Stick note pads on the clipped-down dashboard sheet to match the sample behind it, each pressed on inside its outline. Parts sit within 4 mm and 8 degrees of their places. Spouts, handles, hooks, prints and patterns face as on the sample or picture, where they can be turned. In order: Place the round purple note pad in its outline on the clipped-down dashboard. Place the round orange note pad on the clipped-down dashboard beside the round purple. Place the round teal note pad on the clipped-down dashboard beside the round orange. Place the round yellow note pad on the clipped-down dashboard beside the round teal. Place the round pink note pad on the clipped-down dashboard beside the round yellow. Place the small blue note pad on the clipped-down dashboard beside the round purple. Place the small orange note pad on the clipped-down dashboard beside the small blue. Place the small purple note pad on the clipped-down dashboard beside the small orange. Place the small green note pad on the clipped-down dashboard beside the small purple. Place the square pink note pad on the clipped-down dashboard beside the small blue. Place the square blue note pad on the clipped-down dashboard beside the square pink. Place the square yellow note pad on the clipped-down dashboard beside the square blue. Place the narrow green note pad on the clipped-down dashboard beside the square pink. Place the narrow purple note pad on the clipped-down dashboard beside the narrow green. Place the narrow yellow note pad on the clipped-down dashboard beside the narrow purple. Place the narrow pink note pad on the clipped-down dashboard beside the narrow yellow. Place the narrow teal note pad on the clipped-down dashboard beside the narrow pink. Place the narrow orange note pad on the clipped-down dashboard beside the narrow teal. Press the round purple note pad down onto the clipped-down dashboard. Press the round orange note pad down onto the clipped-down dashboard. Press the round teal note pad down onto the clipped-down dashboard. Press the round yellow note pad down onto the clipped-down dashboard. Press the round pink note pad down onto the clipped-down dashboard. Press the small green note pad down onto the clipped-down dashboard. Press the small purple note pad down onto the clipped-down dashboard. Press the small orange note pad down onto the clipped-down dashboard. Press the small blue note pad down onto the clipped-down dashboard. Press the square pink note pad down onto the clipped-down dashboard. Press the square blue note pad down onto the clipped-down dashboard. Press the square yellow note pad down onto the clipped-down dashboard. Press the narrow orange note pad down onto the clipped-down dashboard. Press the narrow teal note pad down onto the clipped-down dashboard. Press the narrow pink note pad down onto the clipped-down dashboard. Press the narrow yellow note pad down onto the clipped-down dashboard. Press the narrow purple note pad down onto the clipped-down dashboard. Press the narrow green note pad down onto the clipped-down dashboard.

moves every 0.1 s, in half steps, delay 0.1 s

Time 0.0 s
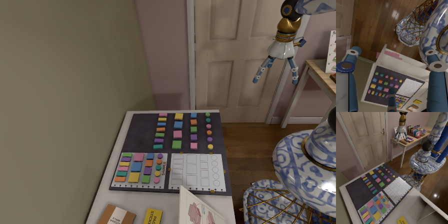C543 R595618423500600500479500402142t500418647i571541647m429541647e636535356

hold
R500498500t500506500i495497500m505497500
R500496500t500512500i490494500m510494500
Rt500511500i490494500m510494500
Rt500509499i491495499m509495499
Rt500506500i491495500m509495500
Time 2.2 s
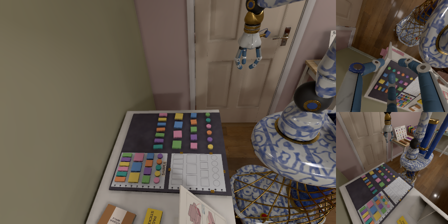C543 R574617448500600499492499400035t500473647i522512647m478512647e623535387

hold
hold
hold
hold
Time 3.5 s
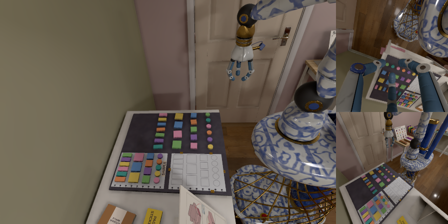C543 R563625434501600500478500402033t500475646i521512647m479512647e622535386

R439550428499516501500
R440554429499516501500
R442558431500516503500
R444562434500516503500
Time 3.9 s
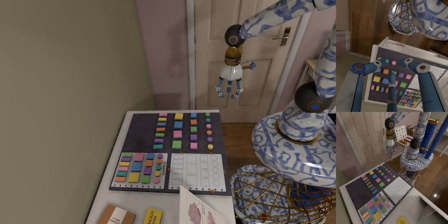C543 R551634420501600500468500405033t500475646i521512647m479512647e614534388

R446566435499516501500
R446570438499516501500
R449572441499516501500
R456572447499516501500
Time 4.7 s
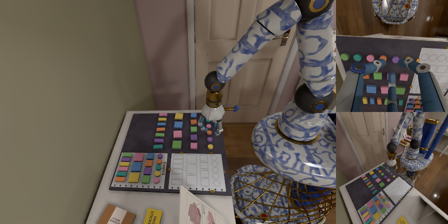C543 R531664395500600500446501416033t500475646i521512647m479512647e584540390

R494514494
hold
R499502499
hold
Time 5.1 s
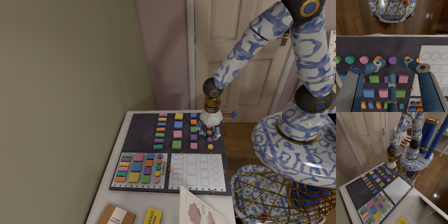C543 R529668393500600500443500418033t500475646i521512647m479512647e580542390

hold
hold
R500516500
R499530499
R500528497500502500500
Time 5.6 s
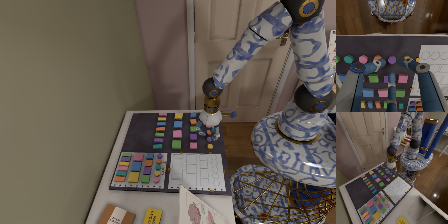C543 R529668393500600500443500418033t500475646i521512647m479512647e579543390

R501518499
R500514500
R499514501t500502500i497498500m503498500
R500514500t500504500i495497500m505497500
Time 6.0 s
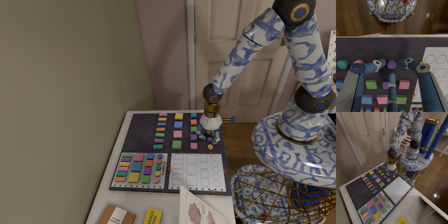C543 R529674393500600500443500418033t500475646i521512647m479512647e575545390

R500510500t500504501
Rt500504500i495497500m505497500
Rt500505500i494497499m506497499
R501506501t500503499i495498498m505498498
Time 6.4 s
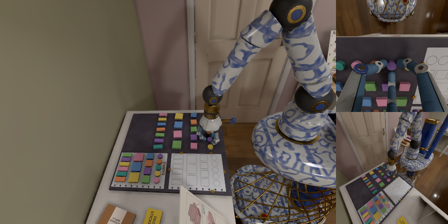C543 R529676392500600500443500418026t500480647i519510647m482510647e574545391

Rt500502499i495498498
Rt500502499i495497499m502499499
R499502501
R497500503i496497499
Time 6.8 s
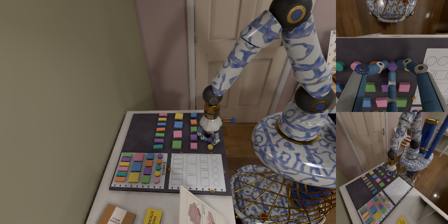C543 R529676392500600499443499418021t500482646i518510647m485509646e574545391

hold
hold
R500498500
R500492500
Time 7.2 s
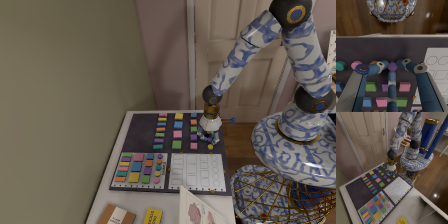C543 R529676392500600500442500418020t500483646i517510647m485509646e574545391

R500482500500504500500
R501474496500510500500
R502476483500518500500
R502482469500524500500
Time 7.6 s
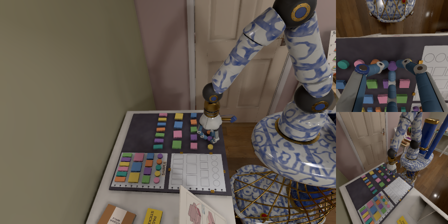C543 R529672392500600500440500420020t500483646i517509647m485508646e577544390

R503488450500528500500
R503494436500534500500
R504500429500536500500
R505504433500536500500
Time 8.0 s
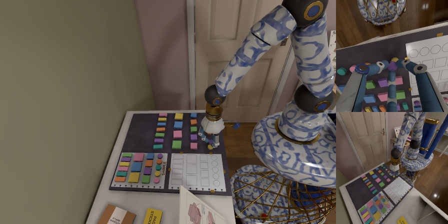C543 R529670382500600500424500435020t500483646i517509647m485508646e579542385

R503504448499530499500
R502506463499524499500
R499506477499516501500
R501504487499508501500
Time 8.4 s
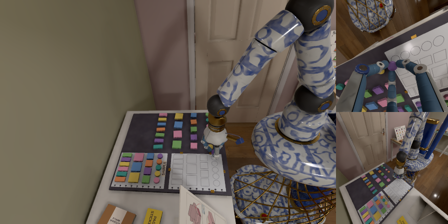C543 R530671371500600500411501453020t500483646i517509647m485508646e578543379

R501502493
hold
hold
hold
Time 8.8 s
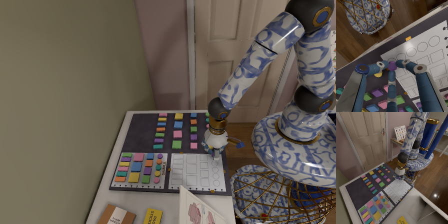C543 R530671369500600500410500457020t500483646i517509647m485508646e578543378

hold
R503508500500500506500
R504516501502500510500i497499499m502498499
R503516500t500501500
R500514500500500503500m501498499
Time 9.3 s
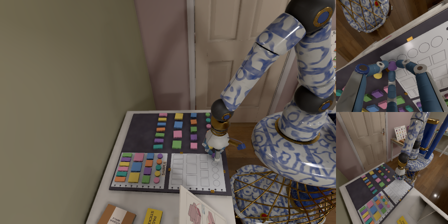C543 R531673369496600500410496457020t500482646i516510647m485508646e578543377

R500512500
R500508500i498499499m501499499
R500502500t500501500i500499500m501500500
R500500500t500499500i501500500m500501500
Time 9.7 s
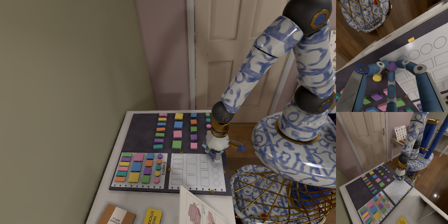C543 R530675369495600500410496457020t500482646i516510647m484508646e577544377

Rt500498500i502501500m499501500
Rt500497500i502501500m498501500
Rt500497500i502501500m498501500
hold
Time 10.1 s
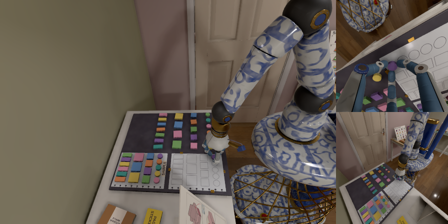C543 R530675369495600500410496457024t500480646i518511647m483509646e577544377

Rt500497500
R500496500
R500492500t500498501
R500484500t500500501m499501500
R500480500t500498500i503501500m496503500
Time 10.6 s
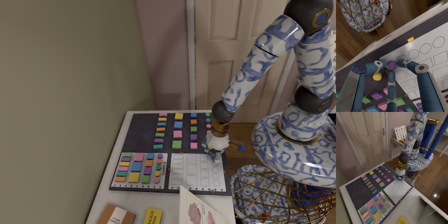C543 R530674369495600500410496457027t500477647i519511647m482509646e577544377

R502482504t500498500
R499486510
R499488521500500497500t500499500
R500490535
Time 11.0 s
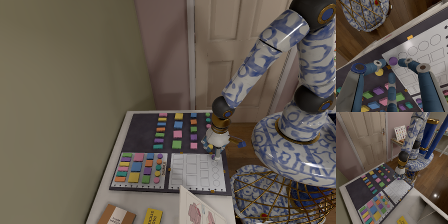C543 R530671370495600500410495457033t500476647i521512647m479512646e581542378

R499492554
R499496568500500497500
R499500576
R498502581500500497500
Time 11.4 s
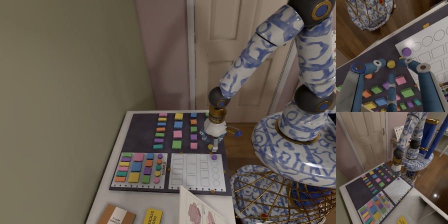C543 R530669380497600500410497457034t500475647i522512647m478512646e581542383

R499502579501500496500
R499504571
R499506554
R500506538501500499500
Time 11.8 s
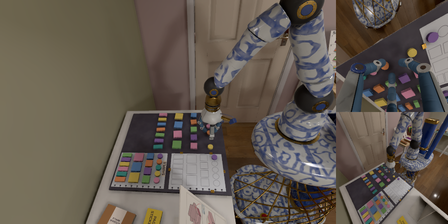C543 R530670398499600500410499457034t500475647i522512647m478512646e579542389

R501506523
R499504513
R500502506
R500500503
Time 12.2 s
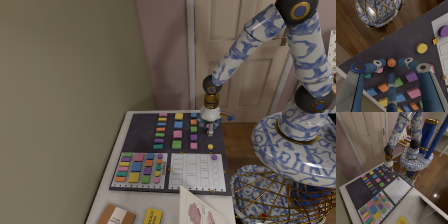C543 R530671403500600500410500457034t500475647i522512647m478512646e578543392

hold
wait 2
R499508499500502500500
R499516499500504500500
R499518499
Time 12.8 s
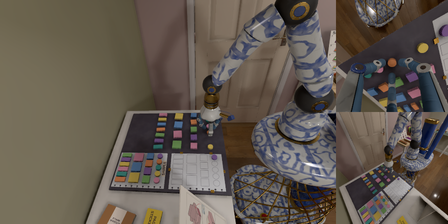C543 R530671403500600500410500457034t500475647i522512647m478512646e577544392

R500516500t500503500i497498500m502499500
R500514500t500505500i495497500m504498500
R500510500t500505500i495497500m504498500
R500504500t500505500i495497500m504498500
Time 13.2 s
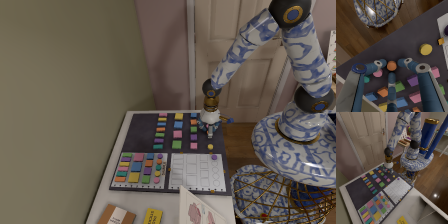C543 R530675403500600500409500458031t500477647i521511647m479512646e574545392

Rt500505500i495498500m504498500
Rt500500499m504498500
R500506503t500502499i496498498m502499499
hold
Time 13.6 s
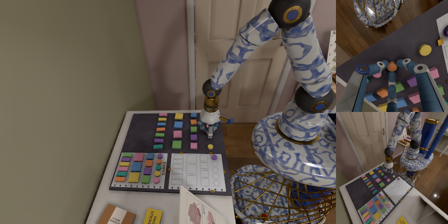C543 R530676402500600500409500458022t500482647i518510647m484510647e574545392

R500504503t500504499m501499499
R500500503t500502499
Rm501497500
hold
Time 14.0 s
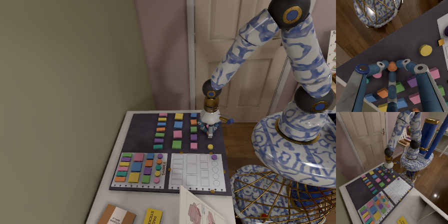C543 R530676402500600500409500458020t500483646i516509646m485510646e574545392

R499496501t500502500i498499500
R499492501
R500484500
R501476493
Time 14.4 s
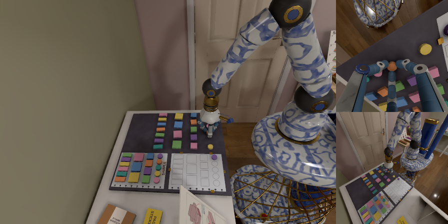C543 R530675403500600500409500458020t500482647i516509646m484509647e574545392

R501476479
R500480462
R500486439
R499490419
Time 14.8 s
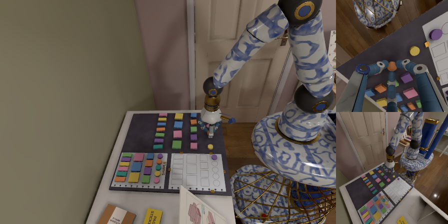C543 R530670397500600500409500458020t500483647i516509647m484509647e578543390

R500496404
R500502398499498499500
R500506404
R499506414
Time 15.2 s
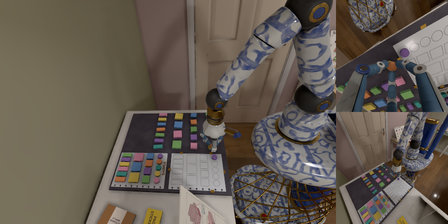C543 R530670376500600501410501457020t500483647i516509647m484509647e579542382

R500506434
R500506453
R499506472
R500504483
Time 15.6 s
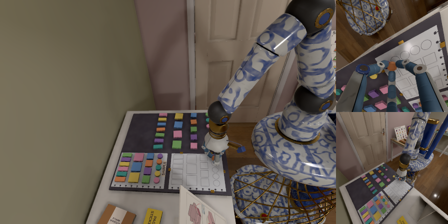C543 R530671363501600500410501457020t500483647i516509647m484509647e578544376

R501502493499498501500
R500500497
R500500500
hold
hold
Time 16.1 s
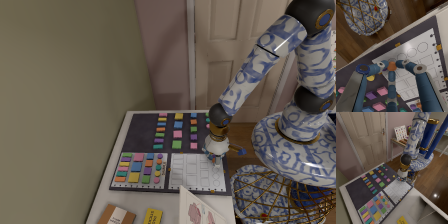C543 R530672362500600500410500457020t500483647i516509647m484509647e577544375

R500500500
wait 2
R500506500
R500514500
R500516500m502498498
R500514500
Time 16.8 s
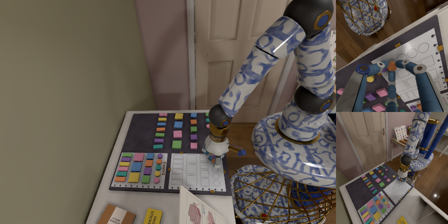C543 R530673362500600500410500457020t500483647i516509647m484509647e576545375

R500510500i499499500m502499499
R500508500t500501500i500499500m501499500
hold
R500500500t500499500i501500500m499500500
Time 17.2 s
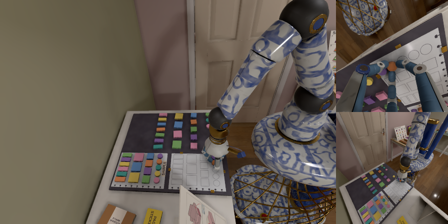C543 R530675362500600500410500457020t500483647i516509647m484509646e574546374

Rt500498500i501501500
Rt500497500i502501500m498501500
Rt500497500i503502500m497501500
Rm498501500
Rt500498500
R500496500t500498500
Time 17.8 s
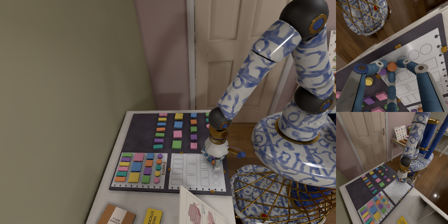C543 R530675362500600500410500457026t500480647i518511647m481510647e574546374

R500492500m501500500
R500484500i499500500
R501480501t500497500i502501500m498501500
R502482504500498500500m497502500
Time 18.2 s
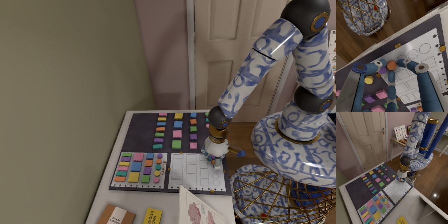C543 R530674362500600500410500457028t500478647i519511647m482511647e576545375

R500484511500496500500
R499486524500490500500
R503490541500486500500
R503494564501484499500
